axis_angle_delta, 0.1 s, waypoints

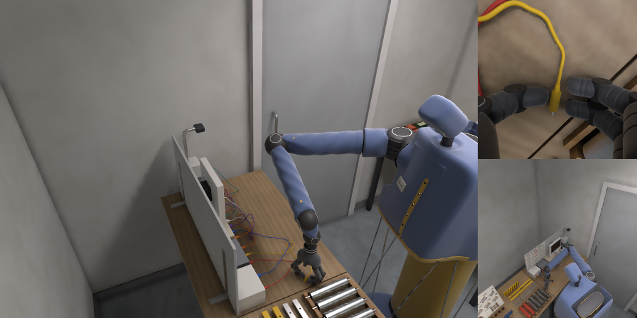R 555 3 3, 3 9 -100, -73 68 4, 20, tips 0 -22 158, 15 20 160, -15 21 160. Base. Camera 1003 972 1389, -12 -82 -56, -99 17 -3

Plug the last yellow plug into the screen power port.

position: 0.0 -0.1 -0.1; rotation: 0.26 0.78 -0.58 0.4; gripper: 2.0; thumb: 0.0 0.0 0.1; index: 0.0 0.0 0.1; middle: 0.0 -0.1 -0.1
base: 0.0 0.0 0.0
